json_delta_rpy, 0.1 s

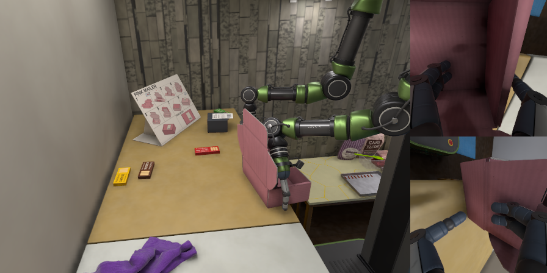R 468 -242 83, -3 78 -62, -11 61 78, 40, tips 0 -29 129, 12 28 131, -12 28 131. L 469 18 24, 0 8 -100, 1 100 8, 99, tips 0 59 145, 12 -57 147, -12 -57 147. Base. Camera 809 766 643, -11 -90 -43, -99 14 -4

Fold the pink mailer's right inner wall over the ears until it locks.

{"right": {"position": {"x": -2.5, "y": 14.4, "z": -3.0}, "rotation": {"roll": -1.7, "pitch": 0.0, "yaw": 0.0}}}
